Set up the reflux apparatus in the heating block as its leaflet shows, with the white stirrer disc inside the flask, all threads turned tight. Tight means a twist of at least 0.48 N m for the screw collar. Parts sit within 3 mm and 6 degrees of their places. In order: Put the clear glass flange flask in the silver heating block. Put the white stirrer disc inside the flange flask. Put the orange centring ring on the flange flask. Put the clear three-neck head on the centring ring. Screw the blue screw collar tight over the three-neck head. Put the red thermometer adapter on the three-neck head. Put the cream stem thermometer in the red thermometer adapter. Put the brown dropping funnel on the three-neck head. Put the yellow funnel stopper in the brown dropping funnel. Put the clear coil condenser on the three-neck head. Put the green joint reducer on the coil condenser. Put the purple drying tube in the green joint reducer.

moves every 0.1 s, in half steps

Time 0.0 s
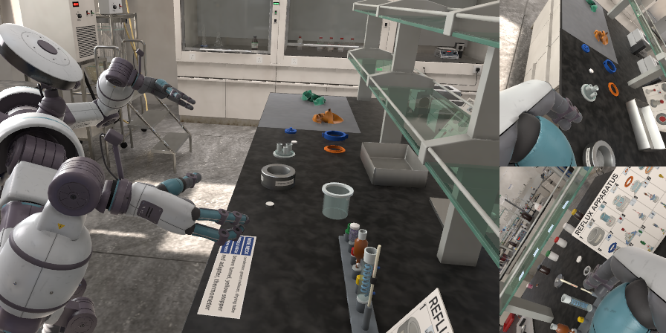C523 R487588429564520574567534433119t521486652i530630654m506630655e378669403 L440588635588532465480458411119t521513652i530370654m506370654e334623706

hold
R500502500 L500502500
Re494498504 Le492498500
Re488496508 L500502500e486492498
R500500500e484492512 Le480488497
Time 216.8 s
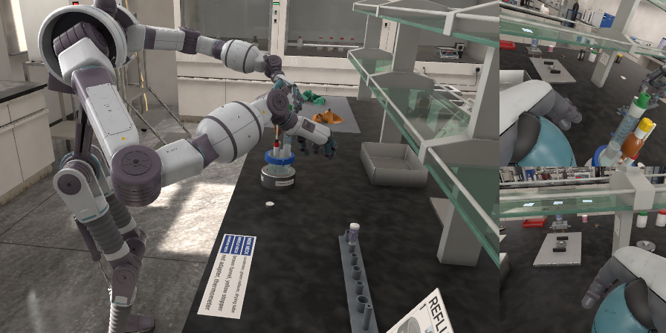C523 R560612559524583551591499458036t522519653i522596654m509554592e437595470 L536602682469565431409501541119t521514652i530370654m506370654e425547765

R531548390507506496500e449482457
R531550388507506496500e454482462
R531548388505506497500e461480467
R529552390506506499500
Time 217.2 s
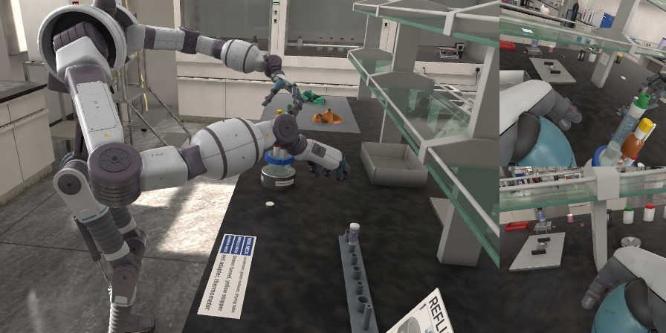C523 R566621540527580553589500455036t522519653i522596654m509554592e428591462 L536601682469565431409501541119t521514652i530370654m506370654e425547765

R530552392506504499500
R531548390505504497500
R531548390504504497500
R528546396504506497500
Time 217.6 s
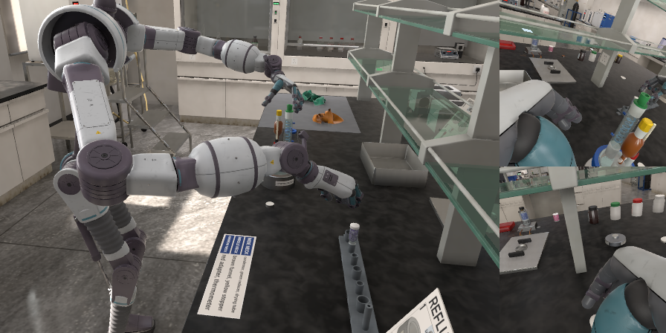C523 R572631518529578556588501453036t522519653i522596654m509554592e424588459 L536602682469565431409501541119t521514652i530370654m506370654e425547765

R525540409504504497500e496488493
R520534427e501490494
R514522448502502498500e504494497
R508516470
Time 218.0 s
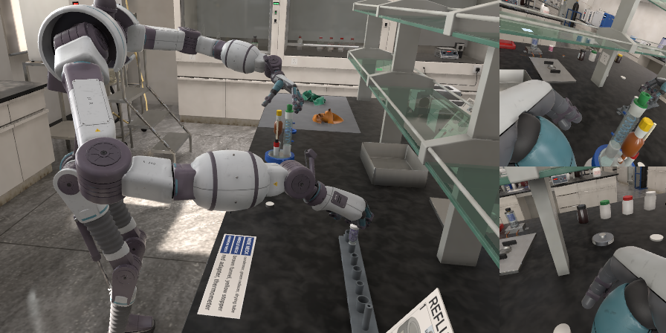C523 R576639502531576557587501451036t522519653i522596654m509554592e424586457 L536602682469565431409501541119t521514652i530370654m506370654e425547765

R506504487
hold
hold
hold
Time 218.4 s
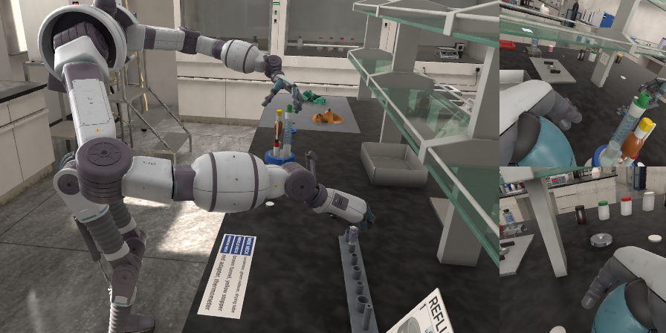C523 R577639500532576557587500451036t522519653i522596654m509554592e424586458 L536602682469565430409501541119t521514652i530370654m506370654e425547765

hold
R503508505t500504500i500497500
R506516511t500505500i500496500
R514530522500502500500t500505500i500496500
R520540529t500504500i500496501
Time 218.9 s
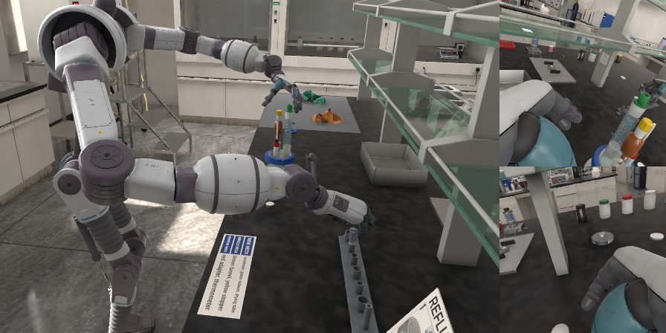C523 R578642502532576557587500451030t522523653i522593654m509554592e425589460 L536602682469565431409501541119t521514652i530370654m506370654e425547765

R522548537t499504500i500496501
R521544533t499504500i500495500
R515534526t500505500i501493500
R509522516t500505500i501493500
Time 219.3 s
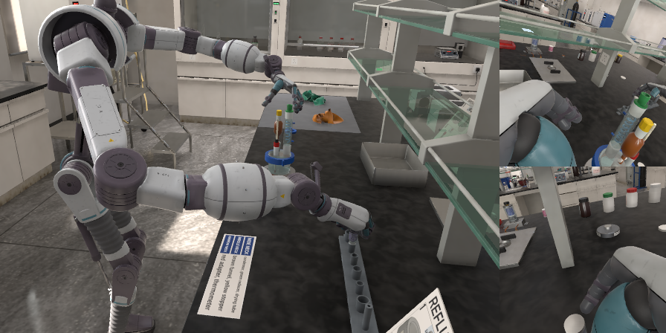C523 R582650509532576557587500450022t521528654i522587655m509554592e429596466 L536602682469565431409501541119t521514652i530370654m506370654e425547765

R504512507t500505500i501494500
Rt500505500i501493500
Rt500505500i501494500
R500500502t500505500i500494500
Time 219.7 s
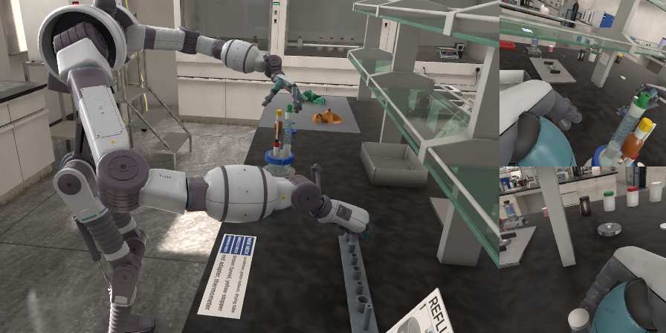C523 R583652510532576556587500450012t521534654i524579655m509554592e430597467 L536602682469565431409501541119t521514652i530370654m506370654e425547765

Rt500501500
Rt500505498i500495498
Rt501510497i502491497m500500496
Rt501514496i502488496
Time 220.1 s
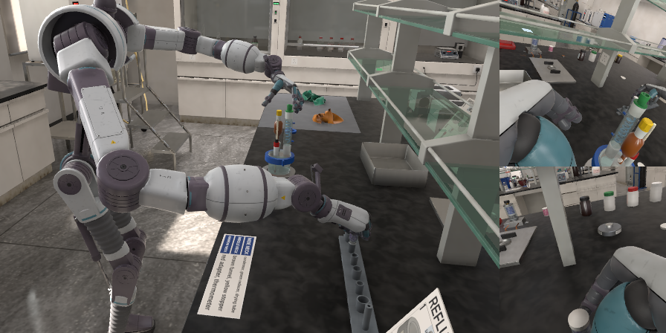C523 R583652510532576556587500450010t521535653i524577655m509554592e430597467 L536602682469565431409501541119t521514652i530370654m506370654e425547765

Rm500500496
Rt501512497m500500496
Rm500500496
R500494500m500500496
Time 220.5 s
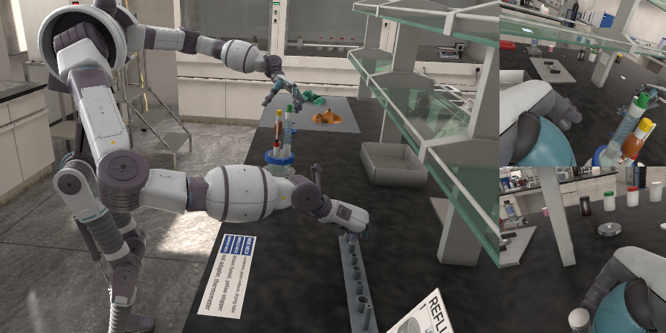C523 R583652510532576556587500450009t521536653i524576655m509555586e430597467 L536602682469565431409501541119t521514652i530370654m506370654e425547765

R500486500
R500468500m500500496
R499448504
R494434520m500500496
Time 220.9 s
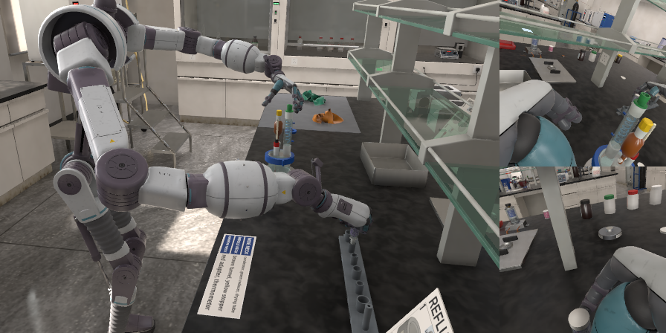C523 R583646510532576556587500450009t521536653i524576655m509555581e430595466 L536602682469565430409501541119t521514652i530370654m506370654e425547765

R484430544e497482486
R473432571m500501498e496490491
R469426592e500498498
R465424603e505504505
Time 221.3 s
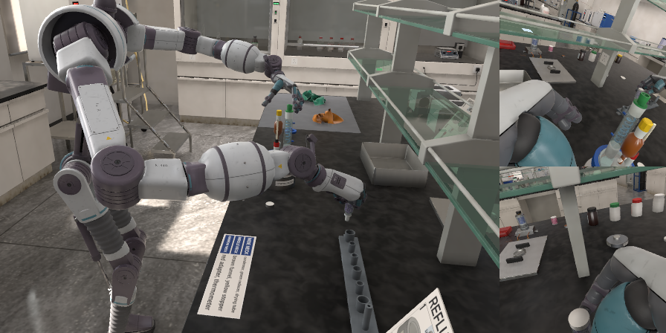C523 R578632523533576556587500450010t521536653i524576655m509555579e429593464 L536602682469565430409501541119t521514652i530370654m506370654e425547765

R466420605e513504512
R466422605e520506517
R466420605e527508521
R466424605e534510526
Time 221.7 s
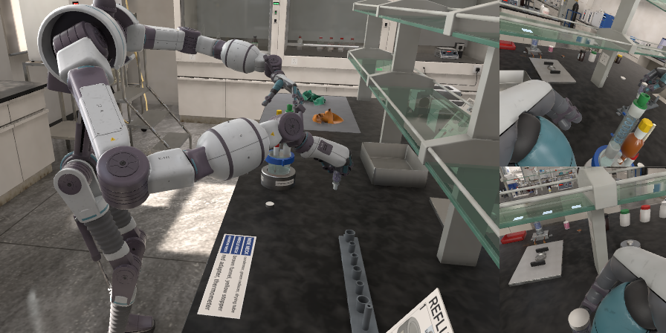C523 R571616544533576556586500450010t521536653i524576655m509556578e432595467 L536602682469565430409501541119t521514652i530370654m506370654e425547765

R466420605e541508531
R466420605e546508538
R466420605e554508544
R466422605500500502500e559506551
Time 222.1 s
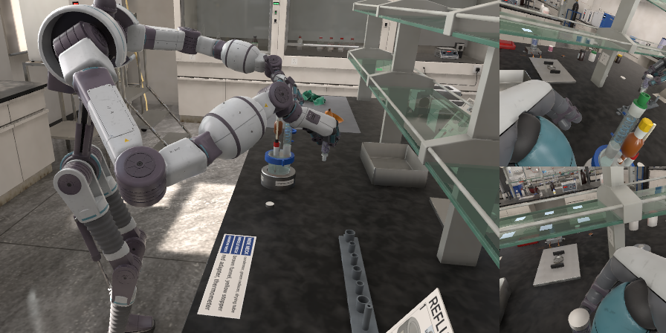C523 R564600564533576556586500450010t521536653i524576655m509556578e441597474 L536602682469565431409501541119t521514652i530370654m506370654e425547765

R464424607e564504557
R466422607e568502564
R465426609e571500571
R465426609e572496577
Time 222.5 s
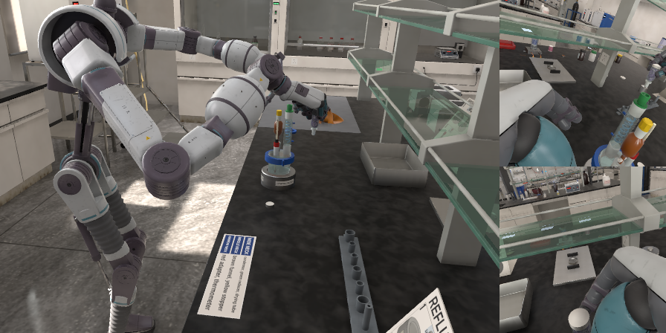C523 R557584586533576556586500449010t521536653i524576655m509556578e454598487 L536602682469565431409501541119t521514652i530370654m506370654e425547765

R465428611e574492585
R463432611e573488592
R463440613e572486598
R461450614e565486599
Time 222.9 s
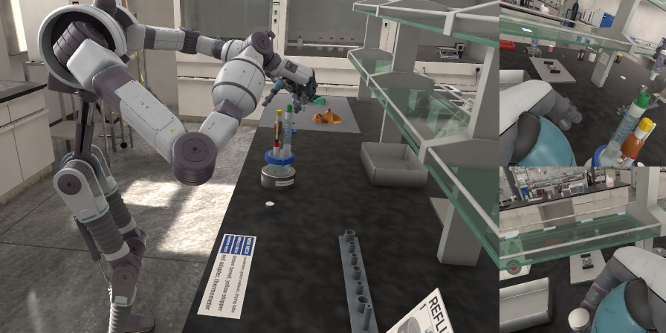C523 R550571608532576556586501450010t521536653i524576655m509556578e469596504 L536602682469565431409501541119t521514652i530370654m506370654e425547765

R461466614e555490601
R466484605e541496592
R471502589e527502576
R480514561e514508550
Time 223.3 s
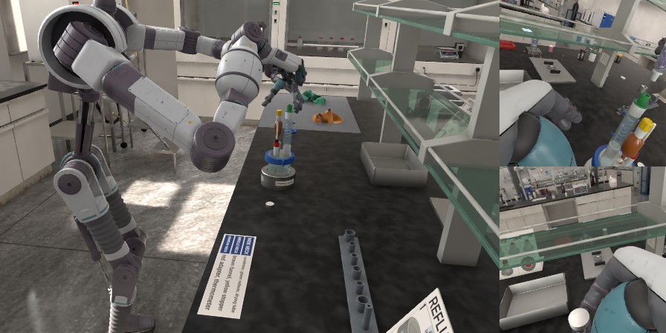C523 R543567629532576556586501450010t521536653i524576655m509556578e477595523 L536602682469565430409501541119t521514652i530370654m506370654e425547765

R488518533e501510524
R496516509e495510505
R498508500e496504499
hold
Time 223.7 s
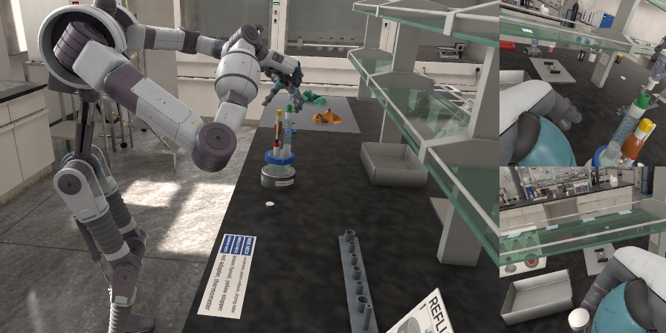C523 R541569633532576556586501450010t521536653i524576655m509556578e477596526 L536602682469565431409501541119t521514652i530370654m506370654e425547765

hold
hold
hold
R498506500
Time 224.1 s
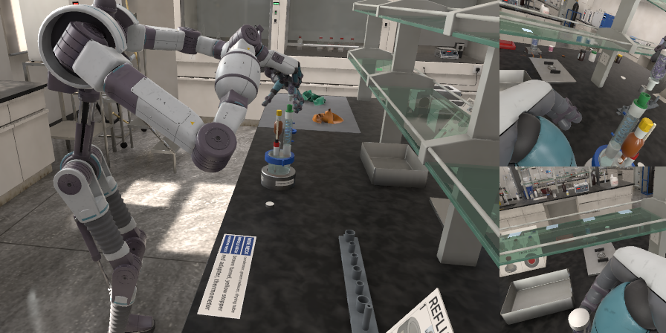C523 R541569634532576556587501450010t521536653i524576655m509556578e477596526 L536602682469565430409501541119t521514652i530370654m506370654e425547765

R498510500501500496500
R496512501
R496512501499500496500
R496512501
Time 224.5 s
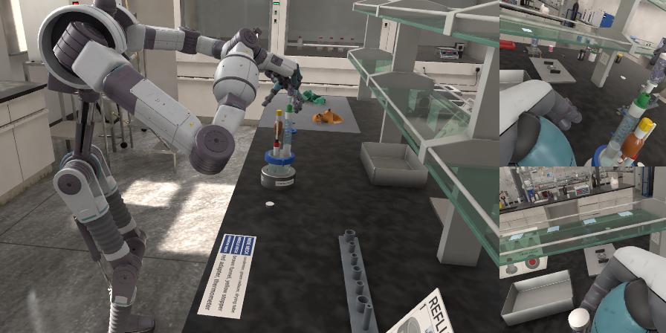C523 R541571634534575557587499450010t521536653i524576655m509556578e476598525 L536602682469565431409501541119t521514652i530370654m506370654e425547765

R498514500500500498500
R500512498
R502512498
R502514500
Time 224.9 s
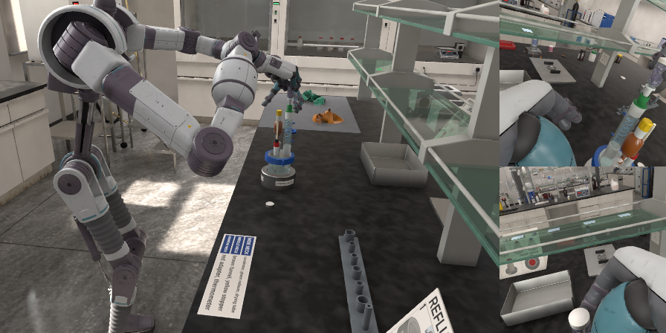C523 R541573634535575557587498450010t522536653i524576655m509556578e475599524 L536602682469565430409501541119t521514652i530370654m506370654e425547765

R500500500
hold
hold
hold
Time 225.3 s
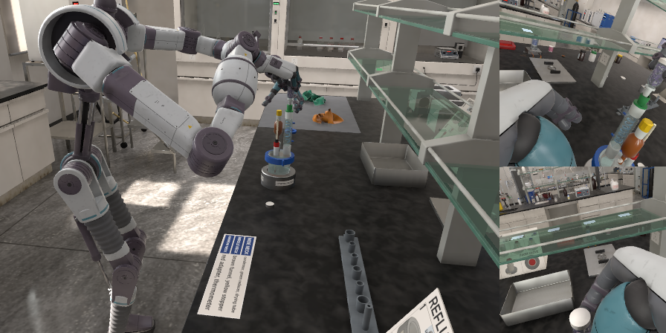C523 R541573634534575556587498450010t521536653i524576655m509556578e475599524 L536602682469565430409501541119t521514652i530370654m506370654e425547765

R500500500
hold
hold
R500494502t502508499i501492498
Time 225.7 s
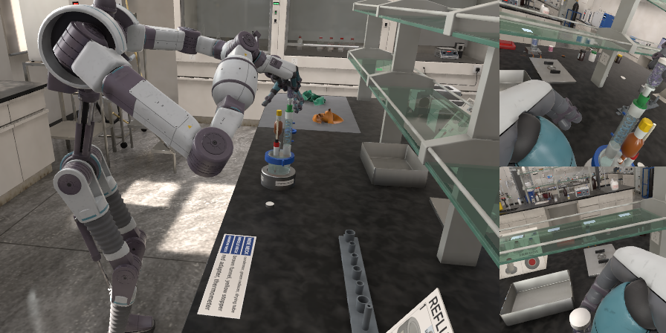C523 R541573634534575556587498450010t521536653i524576655m509556578e475599524 L536602682469565431409501541119t521514652i530370654m506370654e425547765

R500488500t502505500i501495499
R500484500t502505499m500500502
R500486500
Rm500500502
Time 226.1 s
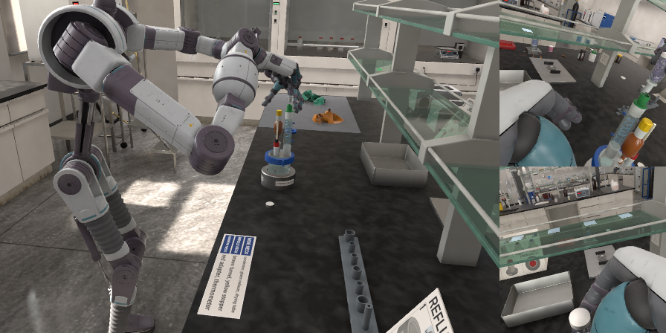C523 R541570634534575556587498450011t522535653i524577655m509555580e476598525 L536602682469565431409501541119t521514652i530370654m506370654e425547765

hold
hold
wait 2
R500502500496500501500
R500502500490500502500
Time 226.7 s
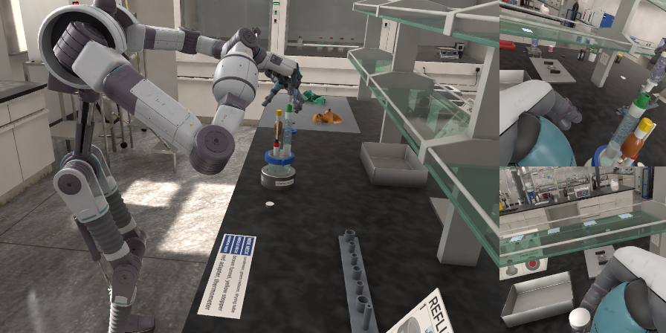C523 R541571634534576556587498450011t522535653i524577655m509556581e476598525 L536602682469565431409501541119t521514652i530370654m506370654e425547765

R498504502488500500500
R498502502488500500500
hold
hold
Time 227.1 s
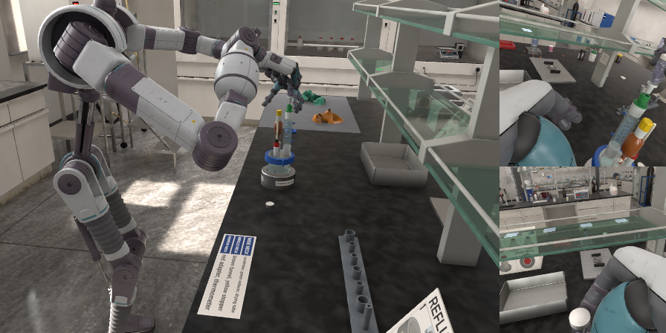C523 R541571634534580550587494450011t522535653i524577655m509556581e478595527 L536602682469565431409501541119t521514652i530370654m506370654e425547765

hold
hold
R500504500t499505499m500500501
R500510500
R500512498
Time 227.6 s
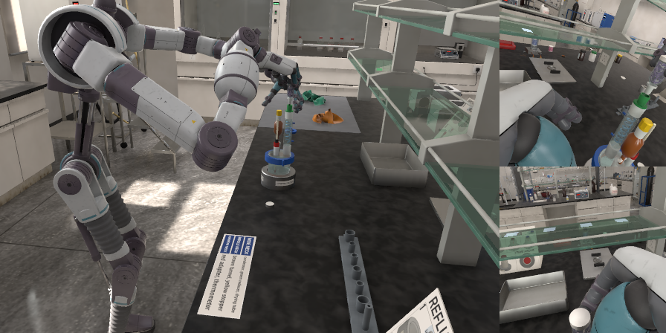C523 R540572634534580550587495450011t522535653i524577655m509555581e478596526 L536602682469565431409501541119t521514652i530370654m506370654e425547765

R502512498
R500510500
R500512500
R500512500e499500494
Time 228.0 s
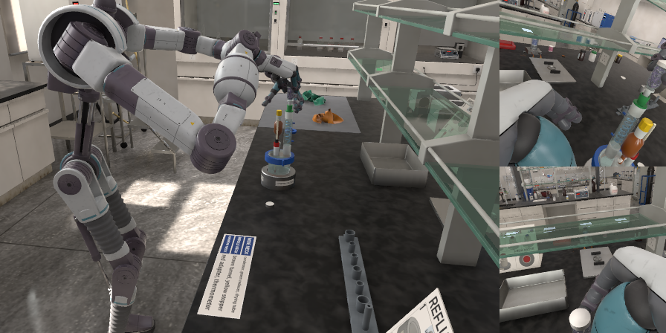C523 R540575633534580550587495450011t521535653i524577655m509555582e477597526 L536602682469565431409501541119t521514652i530370654m506370654e425547765

R500512500e499498494
R500512500
R500512500
R500514498
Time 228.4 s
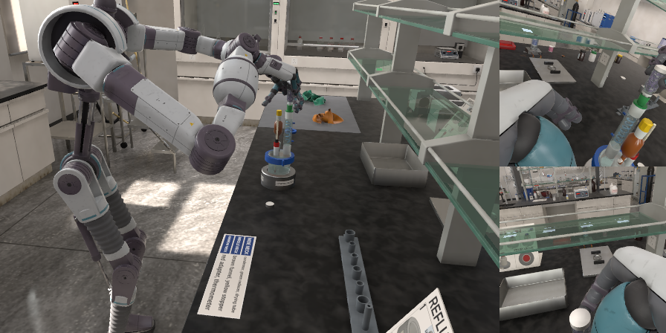C523 R541577634534580550587495450011t521535653i524577655m509555582e476598525 L536602682469565430409501541119t521514652i530370654m506370654e425547765

R500512500t501505499
R500500500
Rt501507499i500493498
Rm500500499
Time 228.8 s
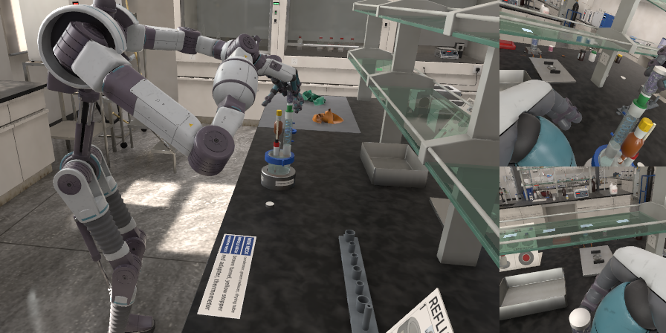C523 R540578633534580550587495450011t522535653i524577655m509555582e476598524 L536602682469565431409501541119t521514652i530370654m506370654e425547765

hold
Ri501493498
hold
Rm500500499
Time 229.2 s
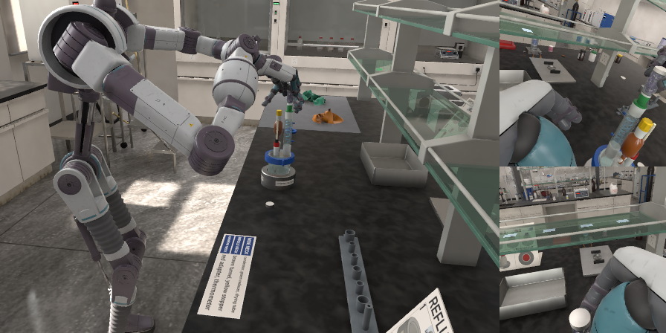C523 R540578633534580550587495450011t522535654i524576655m509556581e476598525 L536602682469565431409501541119t521514652i530370654m506370654e425547765

Rt500503499i500497499
R500498500t500501500i500501500m500500501
Rt500499500m500500501
Ri500501500
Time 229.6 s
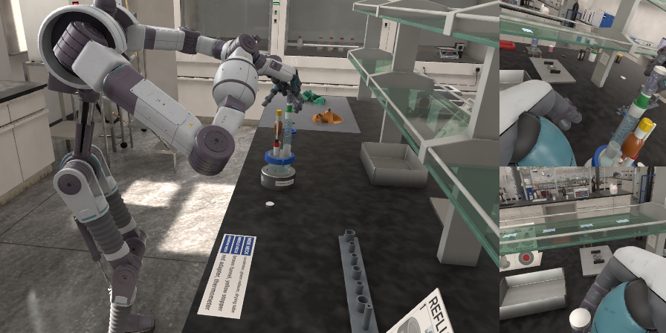C523 R541578633534580550587495450013t522534654i523578655m509556581e476598525 L536602682469565431409501541119t521514652i530370654m506370654e425547765

R500494498t500499500
R497486496t500498500i499501500
R494470491t500495500i499505500m500500501
R489452484t500493500i499509500m500499506
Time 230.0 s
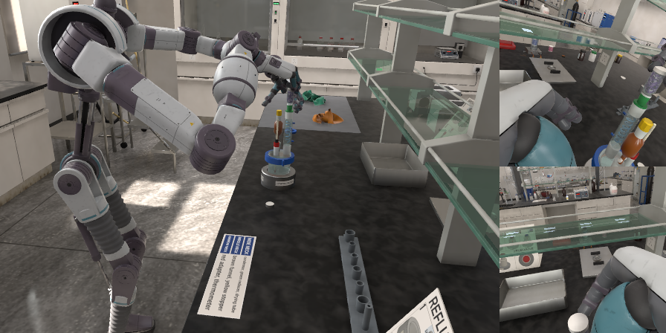C523 R540574632534580550587495450018t522530654i523582655m509555582e476597525 L536602682469565430409501541119t521514652i530370654m506370654e425547765

R483436475t500491500i499511500m500500505
R477430466t500490500i499512500m499501505e520462490
R473424456t500489500i499511500m499500506e519458484
R468416449t500489500i499511500m500499506e519454482
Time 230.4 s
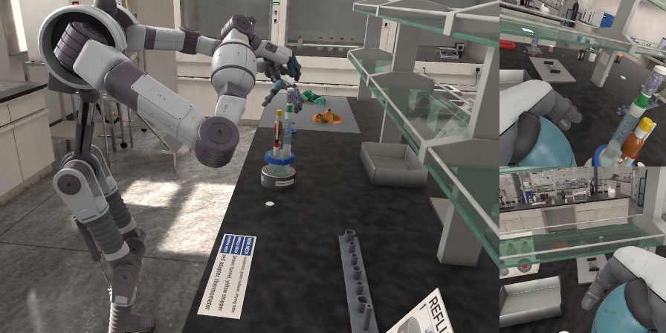C523 R536561626534580550586494450035t521520654i522595655m508555588e480591522 L536602682469565430409501541119t521514652i530370654m506370654e425547765

R466416452t500489500i500511500e519442472
R471430457498500502500t500489500i500511500e521422453
R479450467t500489499i500511499m500500501e517424450
R486468478t500493499e511442461
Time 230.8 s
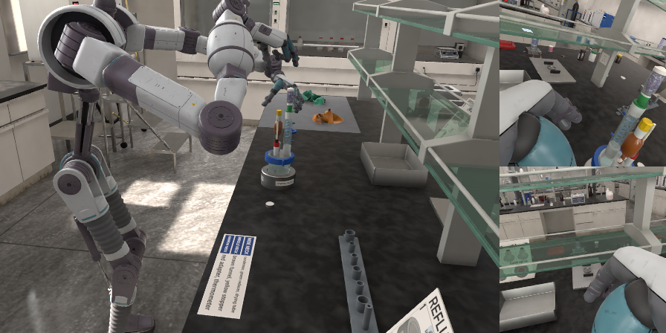C523 R529546617534580550586495450057t521505653i521610655m509554593e483578515 L536602682469565430409501541119t521514652i530370654m506370654e425547765

R494482489t500497500i500504500e504468479
hold
hold
hold
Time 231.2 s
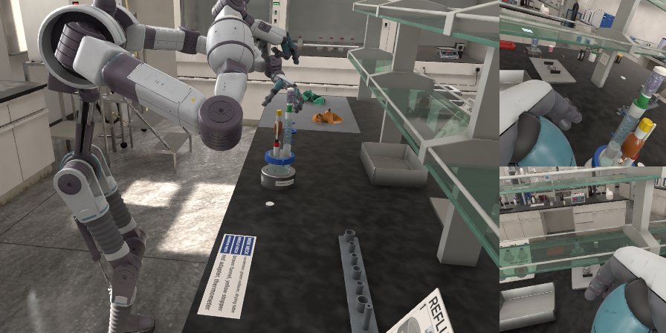C523 R529545616533580550587495450060t521503654i521613655m509554593e484574512 L536602682469565430409501541119t521514652i530370654m506370654e425547765

hold
hold
hold
hold
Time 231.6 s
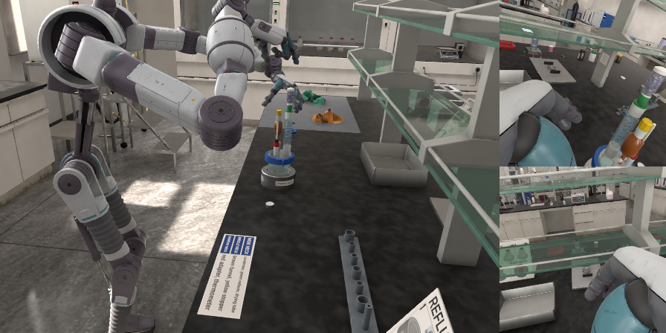C523 R529545616533580550587495450060t521503654i521613655m509554593e484574512 L536602682469565431409501541119t521514652i530370654m506370654e425547765

R500500500
hold
hold
hold
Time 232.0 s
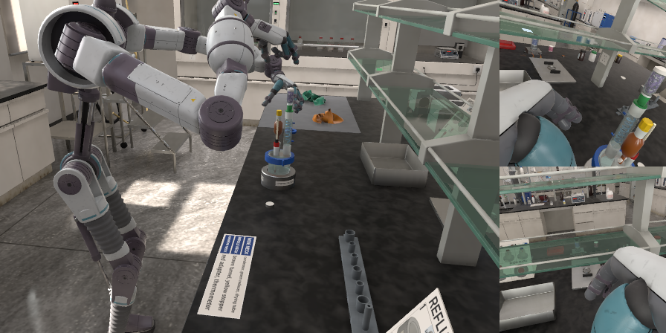C523 R529545616533580550587495450060t521503654i521613655m509554593e484574512 L536602682469565431409501541119t521514652i530370654m506370654e425547765

done
